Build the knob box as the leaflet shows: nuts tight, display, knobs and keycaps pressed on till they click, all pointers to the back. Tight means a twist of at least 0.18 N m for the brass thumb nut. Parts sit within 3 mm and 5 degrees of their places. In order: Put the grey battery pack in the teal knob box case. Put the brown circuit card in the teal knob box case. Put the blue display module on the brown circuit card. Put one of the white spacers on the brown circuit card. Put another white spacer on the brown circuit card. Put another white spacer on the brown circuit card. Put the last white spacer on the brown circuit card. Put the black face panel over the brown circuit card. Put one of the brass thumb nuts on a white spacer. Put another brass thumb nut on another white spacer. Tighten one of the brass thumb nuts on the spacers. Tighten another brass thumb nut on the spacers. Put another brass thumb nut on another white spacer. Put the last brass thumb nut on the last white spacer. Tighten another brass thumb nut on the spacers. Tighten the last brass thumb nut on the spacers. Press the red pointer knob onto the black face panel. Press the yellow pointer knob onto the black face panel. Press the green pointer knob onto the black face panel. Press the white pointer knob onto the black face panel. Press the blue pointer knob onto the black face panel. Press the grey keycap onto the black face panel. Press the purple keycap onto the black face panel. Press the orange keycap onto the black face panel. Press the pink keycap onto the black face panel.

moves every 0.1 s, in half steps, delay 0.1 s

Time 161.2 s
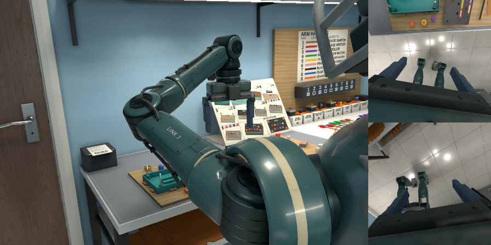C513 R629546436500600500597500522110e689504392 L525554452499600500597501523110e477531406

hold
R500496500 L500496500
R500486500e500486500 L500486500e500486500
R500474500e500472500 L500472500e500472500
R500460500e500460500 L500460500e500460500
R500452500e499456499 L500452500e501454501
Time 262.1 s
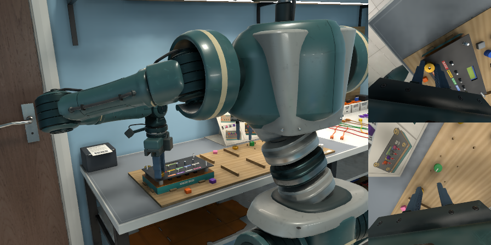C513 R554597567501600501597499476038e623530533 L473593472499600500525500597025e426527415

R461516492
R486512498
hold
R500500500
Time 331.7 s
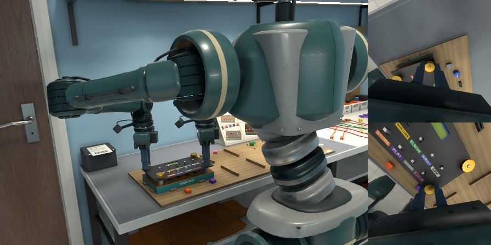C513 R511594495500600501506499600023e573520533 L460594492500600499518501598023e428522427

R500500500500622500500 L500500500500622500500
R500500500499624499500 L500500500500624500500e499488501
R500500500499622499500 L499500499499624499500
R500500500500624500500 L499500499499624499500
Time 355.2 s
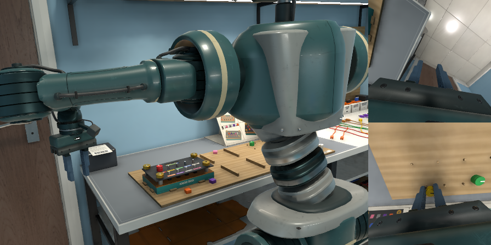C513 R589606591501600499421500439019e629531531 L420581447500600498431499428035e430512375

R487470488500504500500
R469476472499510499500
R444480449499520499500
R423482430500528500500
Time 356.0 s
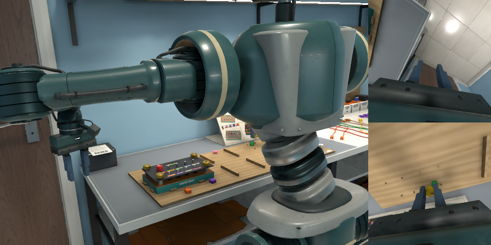C513 R569597573502600500408502460019e630529531 L420581447500600498431499428035e430512375

R407486418499534501500
R407486418500532500500
R408484417499532499500
R408484417499532499500
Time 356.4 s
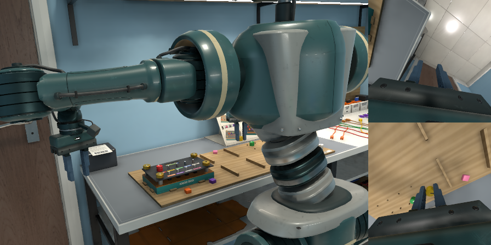C513 R549594555501600500401501483019e621531534 L420581447500600498431499428035e430512375

R408484419500534500500
R407486418500534500500
R407486418499532501500
R407484418499532501500
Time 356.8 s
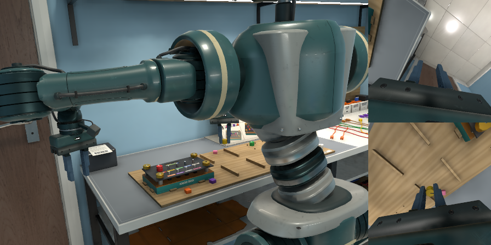C513 R530591538501600500400501507019e605534535 L420581447500600498431499428035e430512375

R410484418500532500500
R408486417500532500500
R407488415500534500500
R407488418500534500500
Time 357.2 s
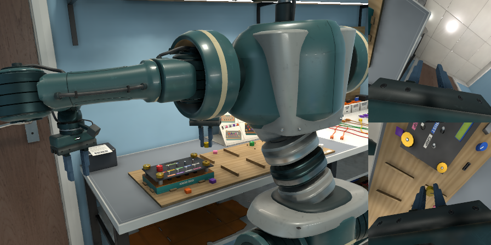C513 R511588520501600500404501529019e584537532 L420581447500600498431499428035e430512375

R408490419500532500500
R408490419500532500500
R411490419500532500500
R416492423500530503500
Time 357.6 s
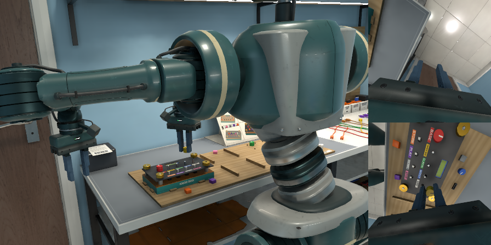C513 R491586503501600500414501552019e563537523 L420581447500600498431499428035e430512375

R436500442500522503500
R463508466500512503500
R484508488500506500500
R494504497500502500500
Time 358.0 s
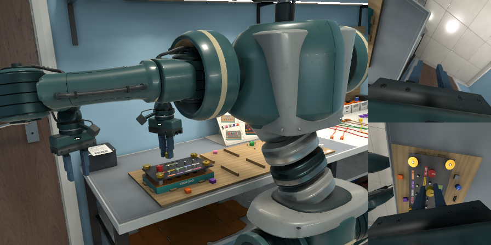C513 R478585490500600500424500565019e549537513 L420581447500600498431499428035e430512375

R499500499
hold
hold
hold
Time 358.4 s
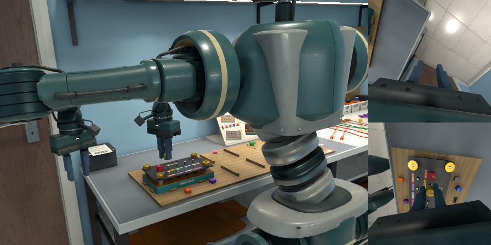C513 R477586490500600500424500566019e549537512 L420581447500600498431499428035e430512375

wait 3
R503518503500504500500
R504534504500506500500
R503532503
R501518501
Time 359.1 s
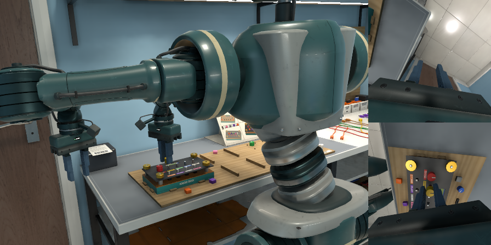C513 R478590490501600500426500567019e549538512 L420581447500600498431499428035e430512375

R499510501
R500512500
R500512500
R500512500
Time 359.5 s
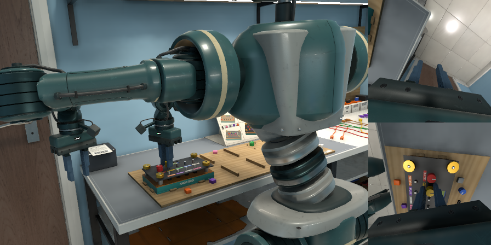C513 R478593490500600500426500567019e550540511 L420581447500600498431499428035e430512375

R500512500
R500514500
R500510500
hold
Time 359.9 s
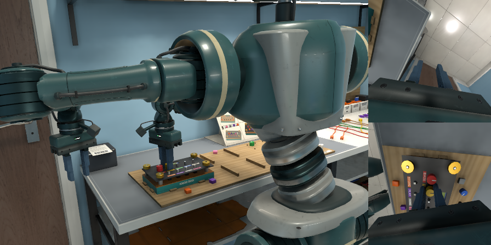C513 R478594490500600500426500567019e550541511 L420581447500600498431499428035e430512375

R500504500
R500500500
hold
hold
R500500500500500500515
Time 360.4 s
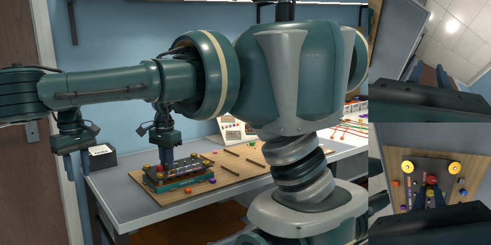C513 R478594490500600500426500567019e550541511 L420581447500600498431499428035e430512375

R500500500500500500508
hold
hold
R500496500
R500482500
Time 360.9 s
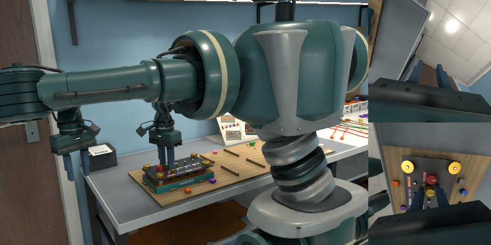C513 R478594490500600500426500567027e550541511 L420581447500600498431499428035e430512375

R503468503500500500504
R513470512500494500500
R528478528500484500506
R555488553500470500500
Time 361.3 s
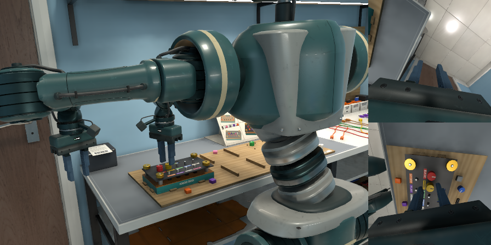C513 R479590491500600500425500566031e551539513 L420581447500600498431499428035e430512375

R577496570499460499500
R589502581499454499500
R589502584500452500500
R590502585501452499500
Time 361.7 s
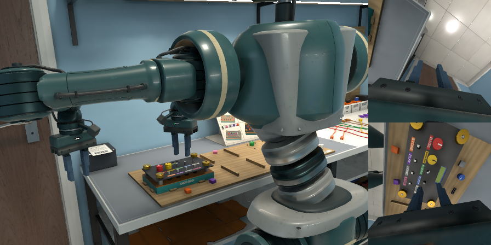C513 R493588505500600500410501544034e565538524 L420581447500600498431499428035e430512375

R590504582501452499500
R592506583500452500500
R590508585500450500500
R589510584500452500500
